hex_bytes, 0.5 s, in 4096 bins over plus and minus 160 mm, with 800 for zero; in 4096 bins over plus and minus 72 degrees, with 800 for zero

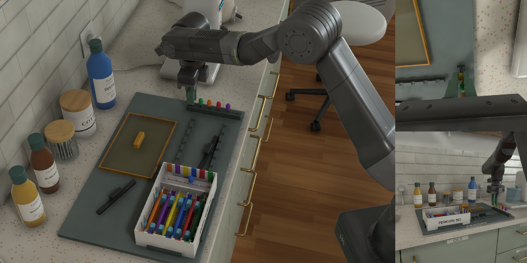R -15 952 1098, 0 100 0, 27 0 96, 10. Base. Camera 1007, 0 70 71, 100 0 0

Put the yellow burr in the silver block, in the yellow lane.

7DF774677800800800FFF800800800
